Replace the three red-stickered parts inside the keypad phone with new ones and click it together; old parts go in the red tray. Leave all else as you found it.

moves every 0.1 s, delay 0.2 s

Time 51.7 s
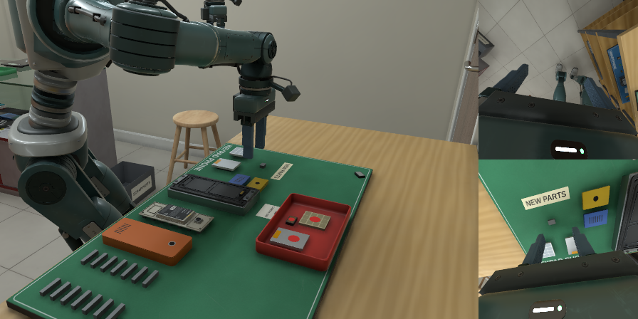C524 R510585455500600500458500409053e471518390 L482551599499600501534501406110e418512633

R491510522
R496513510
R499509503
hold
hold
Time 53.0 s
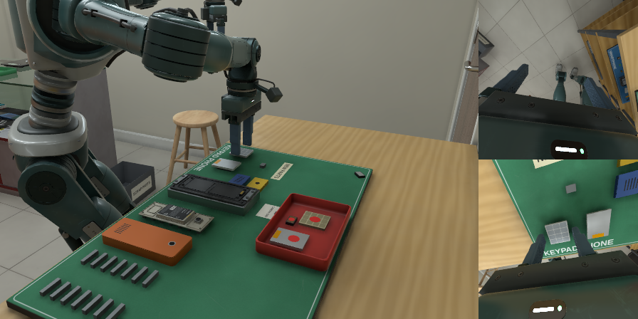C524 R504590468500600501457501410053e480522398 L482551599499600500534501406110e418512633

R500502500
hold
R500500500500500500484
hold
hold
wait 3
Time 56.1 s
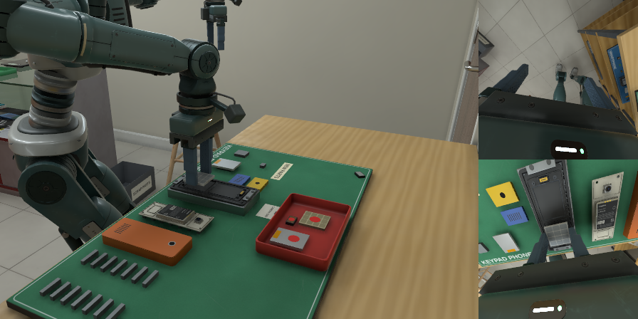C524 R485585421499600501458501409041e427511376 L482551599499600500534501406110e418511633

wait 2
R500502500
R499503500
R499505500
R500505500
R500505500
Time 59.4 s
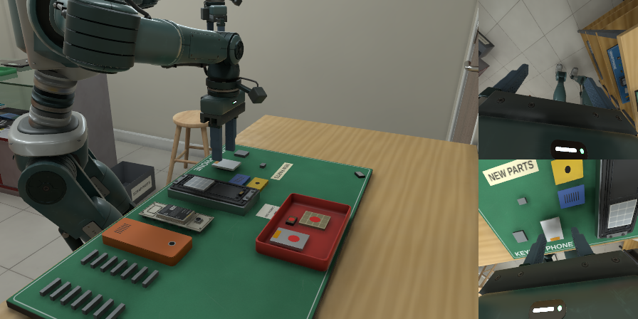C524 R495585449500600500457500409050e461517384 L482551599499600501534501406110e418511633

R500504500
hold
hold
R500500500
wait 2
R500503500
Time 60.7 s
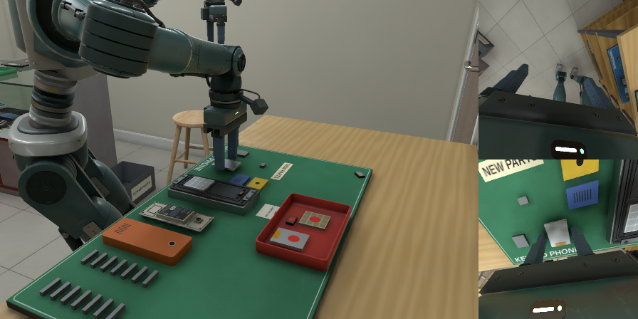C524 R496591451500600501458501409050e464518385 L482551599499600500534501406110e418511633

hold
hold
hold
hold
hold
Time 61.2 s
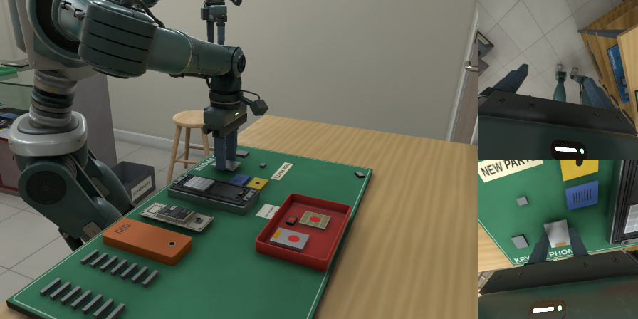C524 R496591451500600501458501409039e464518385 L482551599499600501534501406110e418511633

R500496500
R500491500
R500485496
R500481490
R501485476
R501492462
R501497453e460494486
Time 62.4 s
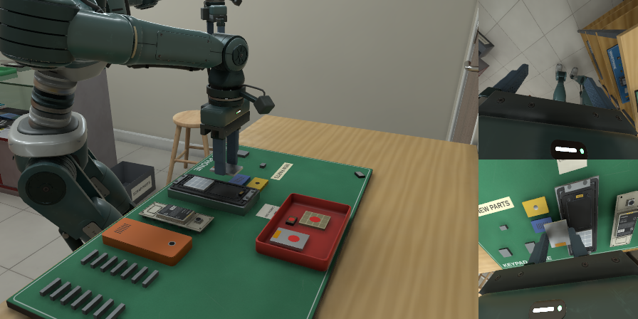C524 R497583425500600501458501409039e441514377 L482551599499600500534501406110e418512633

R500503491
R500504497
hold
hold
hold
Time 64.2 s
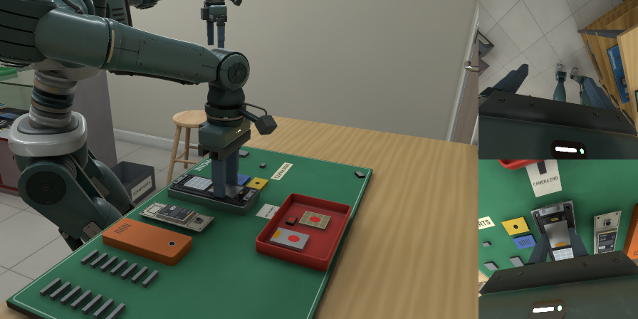C524 R497588415500600500458500409039e436512376 L482551599499600500534501406110e418512633

R500500500500500500510
R500500500500500500509
hold
hold
R500498500
R500494500
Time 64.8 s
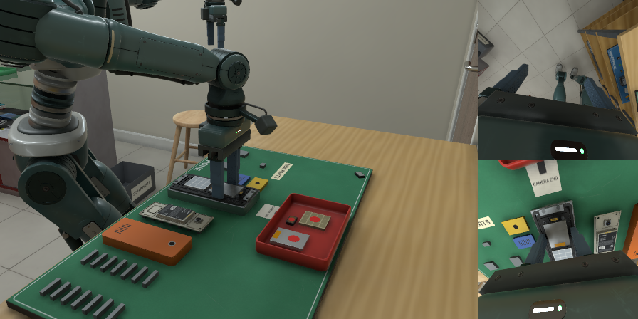C524 R497588415500600500458500409048e436512376 L482551599499600501534501406110e418512633

R497491498500500500509
R491491493
R482494486
R471497476e458496500
R464499471
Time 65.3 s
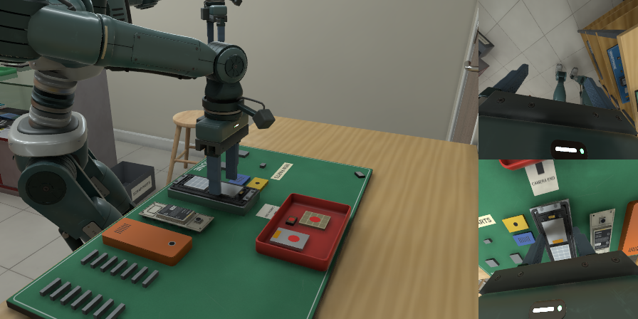C524 R496585413500600500458500409057e433512376 L482551599499600500534501406110e418512633

R463500471
R470504477
R482510485
R492512493
R498508497
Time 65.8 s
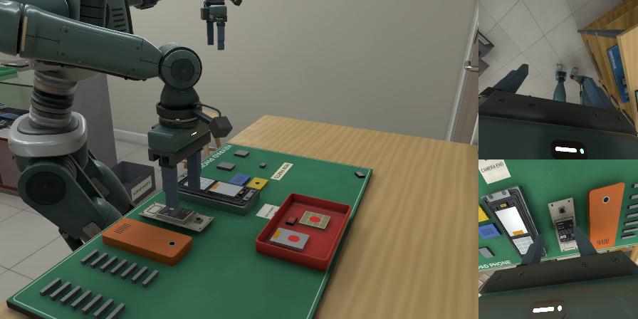C524 R479584400500600501458501409057e410508378 L482551599499600500534501406110e418512633

R500504499
R500501500
hold
hold
hold
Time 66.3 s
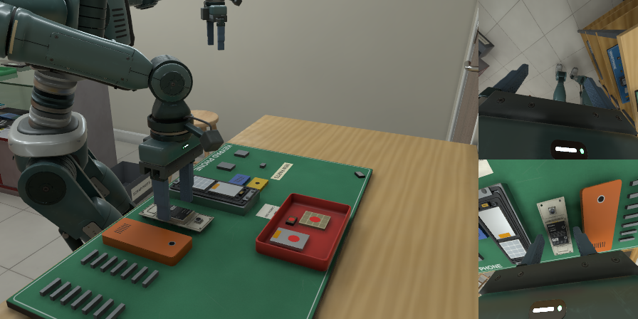C524 R477588398500600500458500409057e409507378 L482551599499600501534501406110e418512633

hold
R500505500e499504499
R500510501
R500511501
R500508500
R500504500
hold
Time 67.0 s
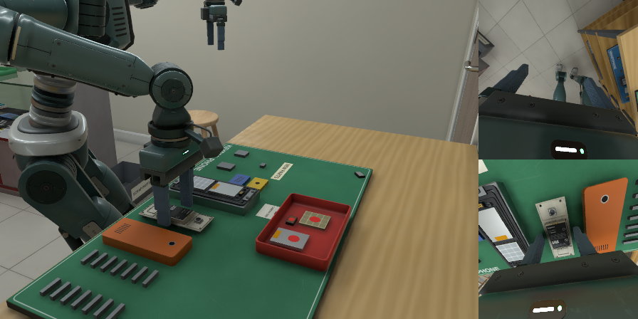C524 R477591398500600500457500409057e410508378 L482551599499600501534501406110e418511633

hold
R500500500500500500478
hold
hold
hold
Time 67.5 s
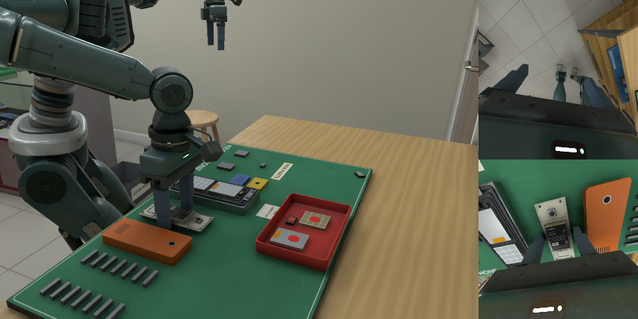C524 R477592398500600500458500409054e410508378 L482551599499600501534501406110e418511633

hold
hold
R500496500
R500491501
R502484503
R506479507
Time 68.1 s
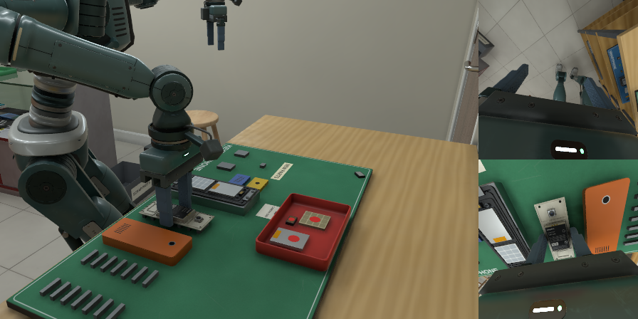C524 R477591398500600500457500410046e410508378 L482551599499600501534501406110e418511633

R514482518e514504497
R523489530e531508494
R528495536e540509493
R527499535
R520503526
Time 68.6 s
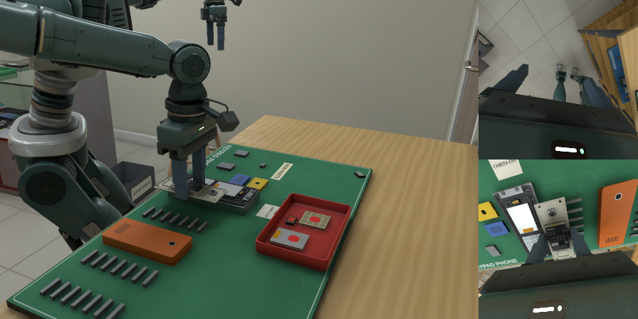C524 R484583408500600500458500409046e416509377 L482551599499600501534501406110e418512633

R512505516
R505505507
R502504502
hold
hold
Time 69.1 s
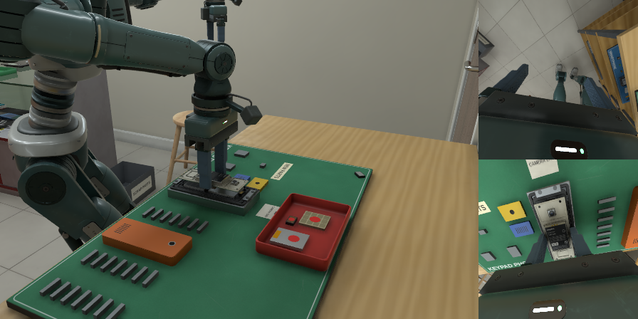C524 R491585418500600500457500409046e431512376 L482551599499600501534501406110e418512633

hold
R499500500
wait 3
R500501500
R500503499
R500504499
R500504500
R500504501
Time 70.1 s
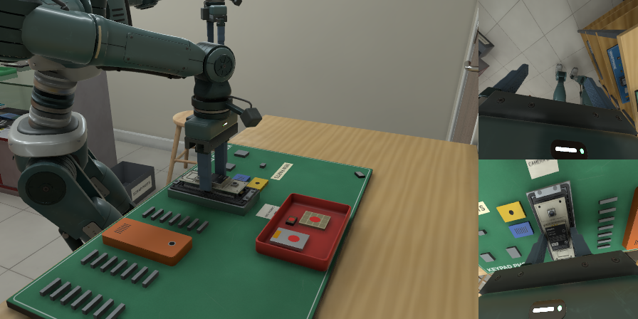C524 R491586418500600500458500409046e432512376 L482551599499600500534501406110e418512633

R500503500
R500501500
hold
hold
hold
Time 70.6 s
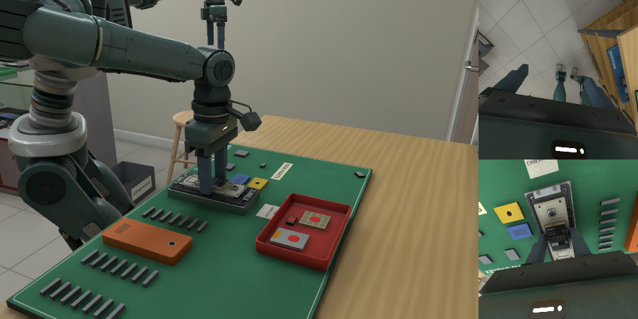C524 R491587418500600500458500409046e432511376 L482551599499600500534501406110e418512633

hold
R500501500500500501510
R500501500500500501509
hold
hold
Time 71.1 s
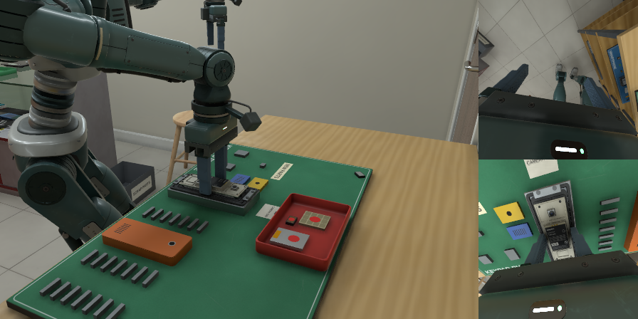C524 R491588418500600500458500409052e432511376 L482551599499600500534501406110e418512633

R500497500
R500493500
R503487501500503500500
R508482503500507500500
R519483506500518500477
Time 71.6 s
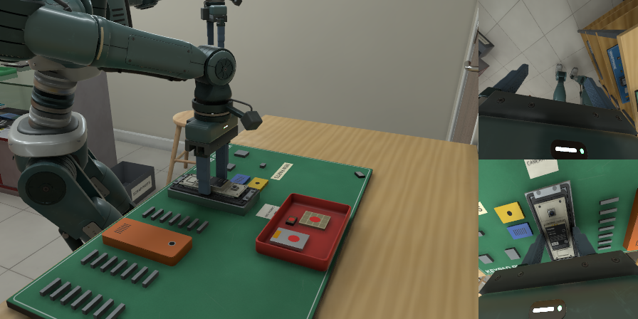C524 R491586418500600500458500409055e432511376 L482551599499600501534501406110e418512633

R533491510500532500500
R545497514500541500500
R549500516500546500500
R550500517500548499500
R550500516500548499500
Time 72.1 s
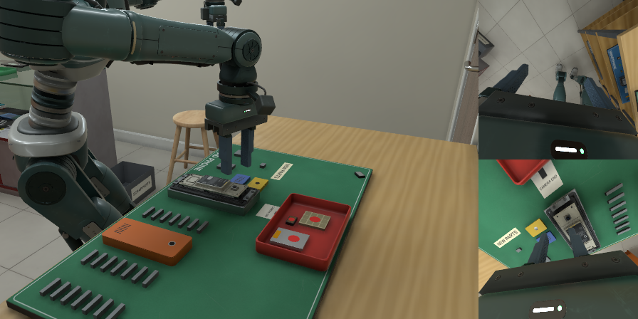C524 R505580422499600501423500436035e445514378 L482551599499600501534501406110e418512633

R550500516500548500500
R551501516499549500500e545504525
R551500516499548500500e543501528
R550499516499548499500
R550500516499548499500
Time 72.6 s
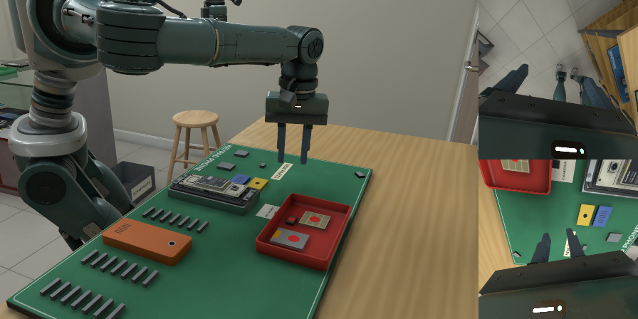C524 R531580431499600501402499520032e470518389 L482551599499600501534501406110e418511633

R551500515500548499500
R548505514500545499500
R542513513499540499500
R531521509499530499500
R517524504499516499500
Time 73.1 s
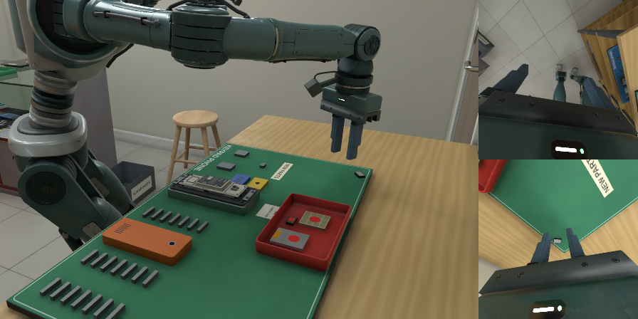C524 R558580440499600501452498588032e490520409 L482551599499600501534501406110e418512633

R506521500499506499500
R502512499
R500505499
hold
hold
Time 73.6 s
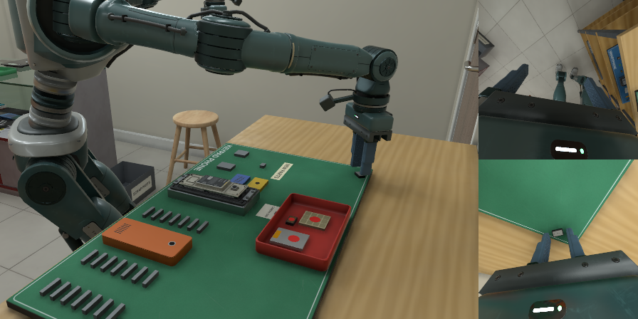C524 R567590443500600500480500598032e496524420 L482551599499600501534501406110e418512633

hold
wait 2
R500502499
R500505499
R500506499
R500504500
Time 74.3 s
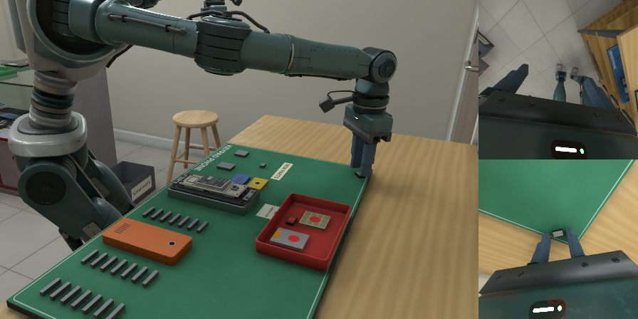C524 R567591443500600500479500598032e496524419 L482551599499600500534501406110e418512633

R500502500
hold
R500500500501499500485
hold
R500500500500500500500
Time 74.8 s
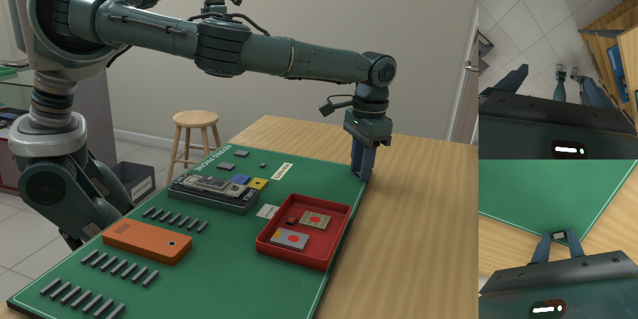C524 R567592443500600500479500598032e496525420 L482551599499600500534501406110e418512633

hold
hold
hold
R500497500
R499491500
R497481499500501500500
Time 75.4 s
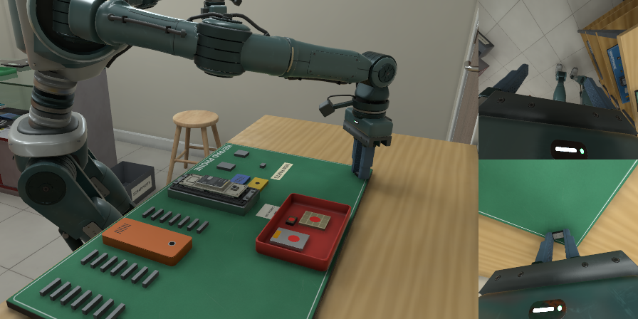C524 R567592443500600501479499598021e496525420 L482551599499600501534501406110e418512633

R491473497500502500500
R476475494500505500500
R460483491500509500500
R450491489500511501500
R446497488501512501500
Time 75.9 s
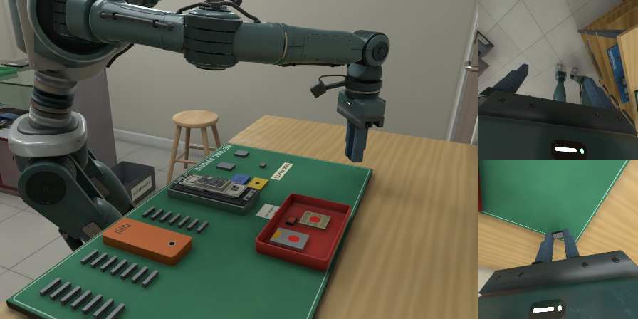C524 R559582441501600500484500599021e492521412 L482551599499600500534501406110e418512633

R445501488501512501500
R444501487500512501500
R444500487500513501500
R444500488500513501500
R444501488500512501500
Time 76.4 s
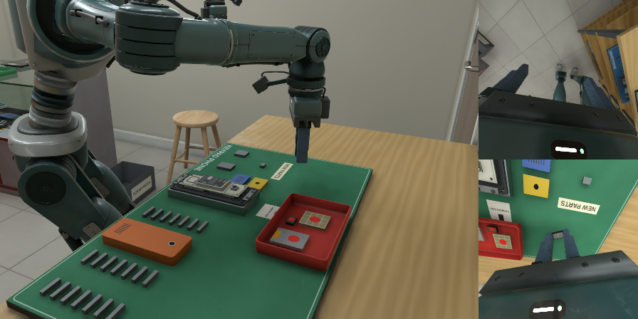C524 R531580434501600500506500600021e472518391 L482551599499600500534501406110e418512633

R444501488501512501500
R444501487501512501500e451492483
R445500488500512501500e448494486
R447500488500512501500e447494491
R451501489500511501500e449493495
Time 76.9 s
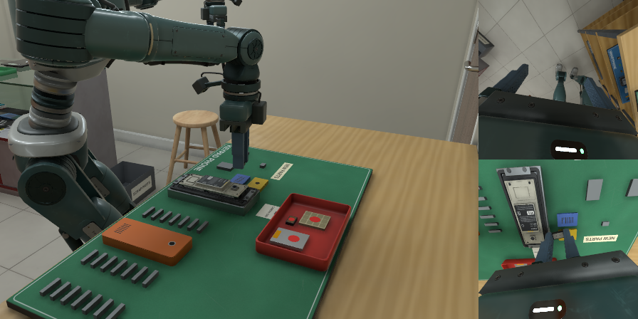C524 R501581427501600501528499596021e447514379 L482551599499600500534501406110e418512633

R463506492500508501500
R478509495500505501500
R491508498
R498505499
hold
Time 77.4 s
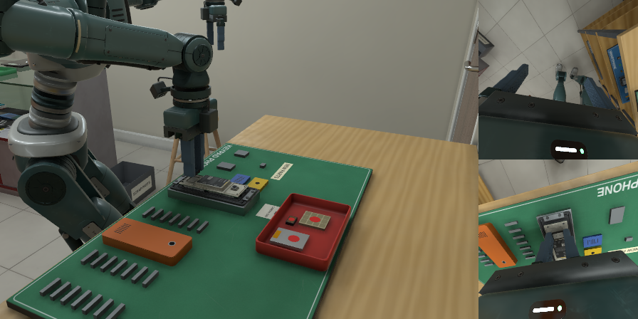C524 R482583422500600501542500591021e425511376 L482551599499600500534501406110e418512633

R500501500
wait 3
R500501500
R500502500
R500503500500500499500
R500504500
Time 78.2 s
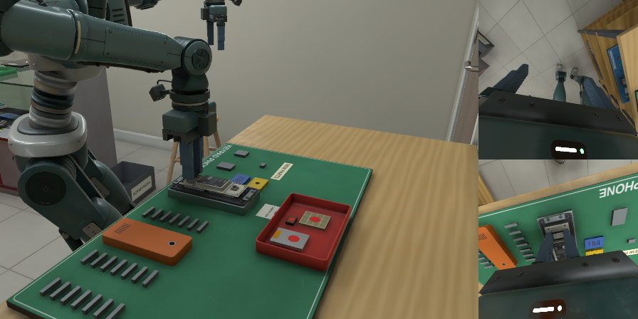C524 R481584422500600500542500591021e425510376 L482551599499600500534501406110e418512633

R500503499
R501502499
hold
hold
hold
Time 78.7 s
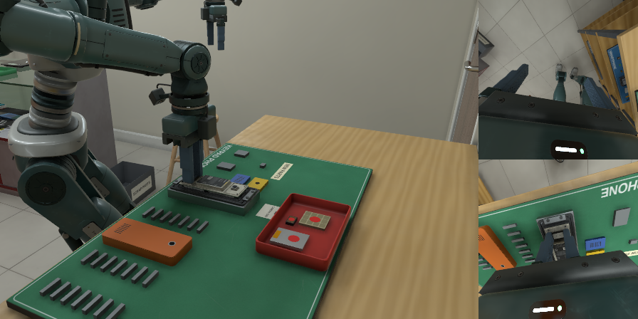C524 R481586422501600500542499591021e425510376 L482551599499600500534501406110e418512633

hold
hold
R500501500500500500510
R500501500500500500509
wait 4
R500497500
R500493500
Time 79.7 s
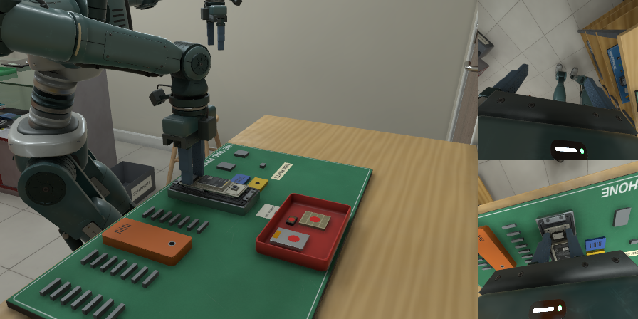C524 R482586422501600500542499591030e425510376 L482551599499600500534501406110e418512633

R501491501500497500526
R502490502500491500500
R505493503500480500500
R508497504500468500500
R510499505500459501500e514504499
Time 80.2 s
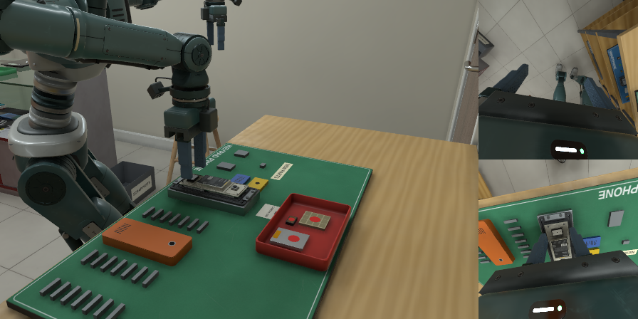C524 R482582423501600501533499594048e425510376 L482551599499600500534501406110e418512633

R511500506500455500500e515504500
R511500506500454500500e513503499
R511500505500453500500
R512500506500453500500
R511500506500454500500
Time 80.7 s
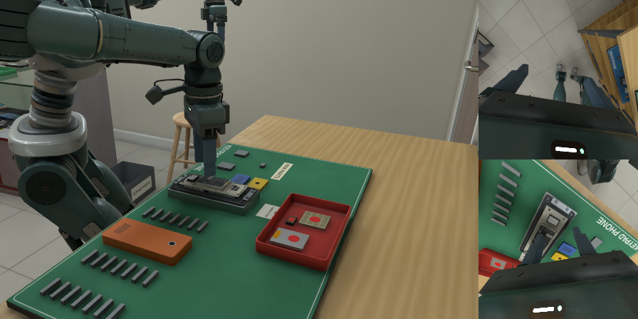C524 R487582426500600501457500590056e432511376 L482551599499600501534501406110e418512633

R511500506500454500500
R511500506500453500500
R511500505500453500500
R511500506501453500500
R511500506501453500500
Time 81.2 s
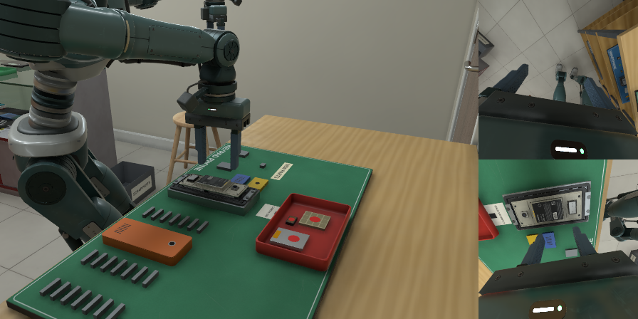C524 R494582429500600500403500525056e440512377 L482551599499600501534501406110e418512633

R512500506500454499500
R512500506500454499500
R511500506500453500500
R510503505500457500500
R509508504500463500500
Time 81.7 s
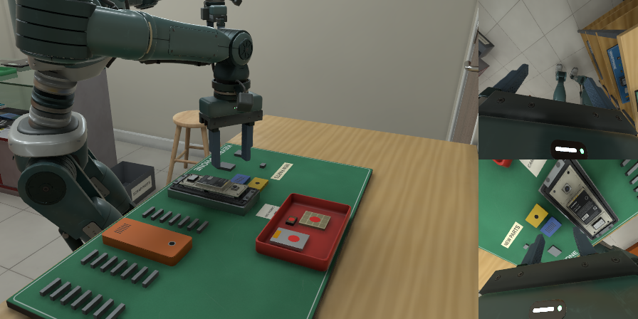C524 R500581432500600501418501443056e447513379 L482551599499600501534501406110e418512633

R507514503500472500500
R503520502500484500500
R501519501500494500500
R500511500
R501504500500500499500
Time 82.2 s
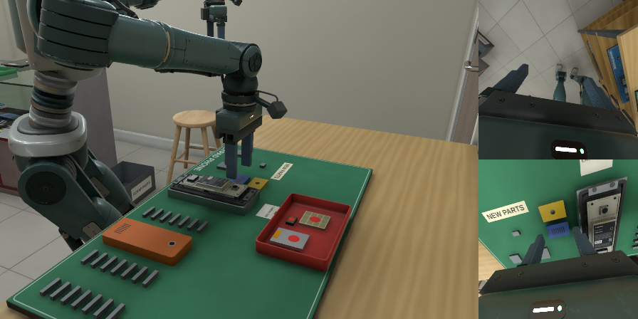C524 R503588434500600500457500410056e453515380 L482551599499600501534501406110e418512633

hold
hold
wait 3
R499503500
R499506500
R500507500
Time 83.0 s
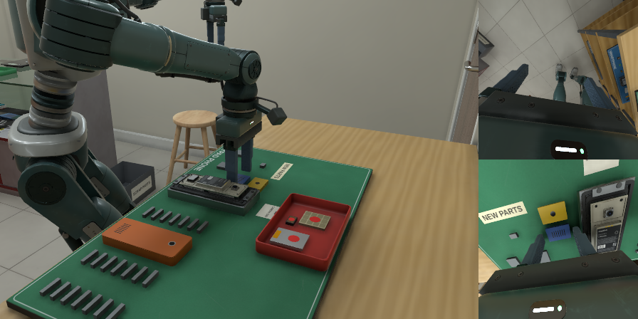C524 R503590434501600500457501410056e454515381 L482551599499600500534501406110e418512633

R500506499
hold
hold
R501500500500500500476
hold
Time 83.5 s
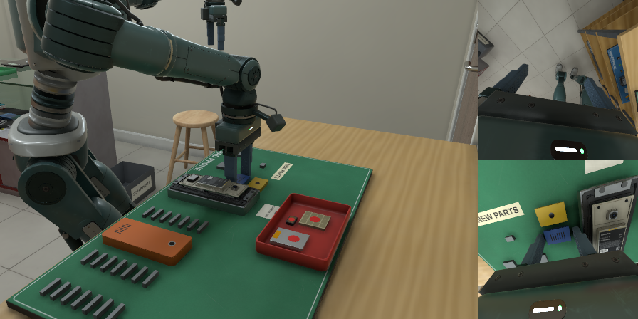C524 R503593434500600500457501410056e454515381 L482551599499600501534501406110e418512633

hold
hold
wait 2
R500496501
R500490500
R498480499
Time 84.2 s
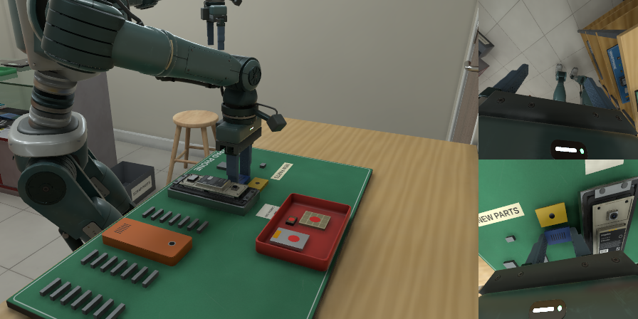C524 R503593434500600500457501410045e454516381 L482551599499600500534501406110e418512633

R495474498
R483476492
R469484484
R458492479
R456498478e447483495
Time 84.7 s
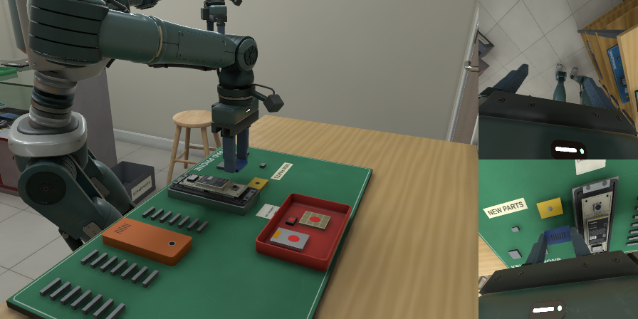C524 R500583432501600500457501410045e449513379 L482551599499600500534501406110e418512633

R466503483500500501500e459489498
R479506490
R490507495
R497505498
R500502500
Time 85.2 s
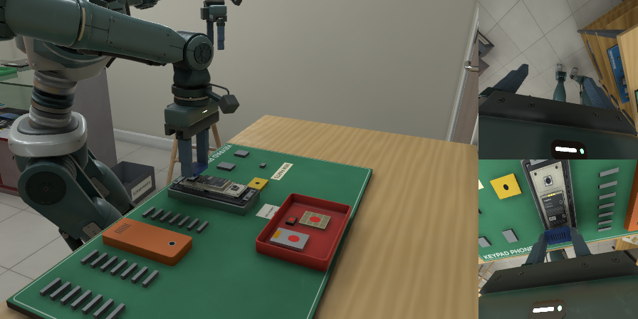C524 R482582423500600501457501410045e426506376 L482551599499600500534501406110e418512633

hold
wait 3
R500502500
R500503500
R500504500
R501505500500499500500
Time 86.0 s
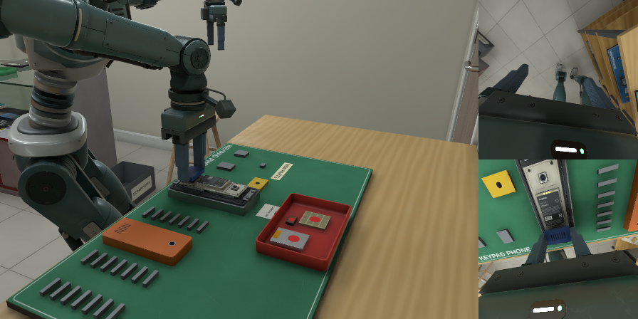C524 R481584422500600500457500410045e426505376 L482551599499600500534501406110e418512633

R500507500
R500510500
R499512500
R499515500
R500515500
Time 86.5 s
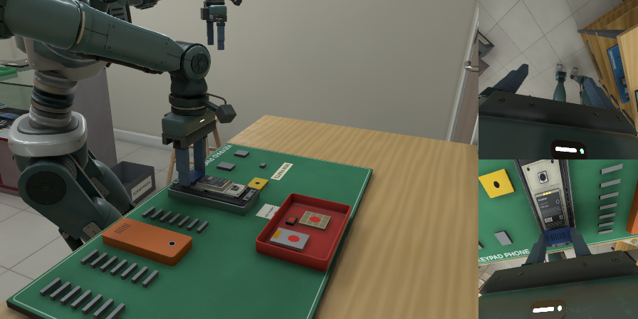C524 R481586422501600500458500409045e427505376 L482551599500600500534501406110e418512633

R500514500
R500509500
R499504500
R500501500
R500498500
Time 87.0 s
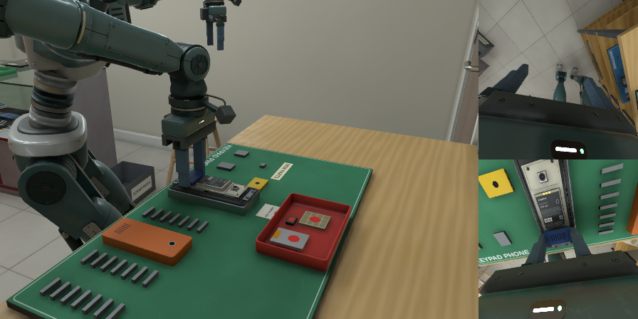C524 R481586422501600500458500409045e428505377 L482551599500600500534501406110e418512633

hold
R500498500
hold
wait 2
R500500500500500500500
hold
